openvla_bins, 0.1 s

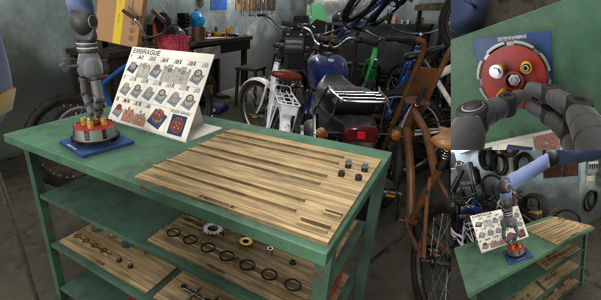R -407 -126 1114, 0 92 38, -56 -32 76, 0, tips 0 -11 176, 15 8 175, -15 11 176. Base. Camera 403, 0 -93 -37

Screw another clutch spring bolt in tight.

128 128 128 128 129 128 0 128 125 129 128 131 131 128 127 129 128 128 128
